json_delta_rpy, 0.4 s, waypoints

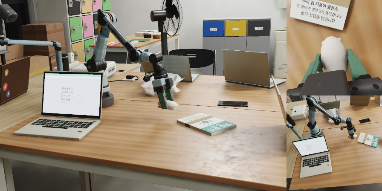R 402 181 70, 21 13 -97, 53 -85 0, 56. Camera 1726 -615 543, -86 44 -27, 46 89 -4

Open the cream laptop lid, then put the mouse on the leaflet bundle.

{"arm": {"position": {"x": 108.9, "y": 61.8, "z": -3.9}, "rotation": {"roll": 0.4, "pitch": -0.7, "yaw": -16.0}, "grip": 0.45}}
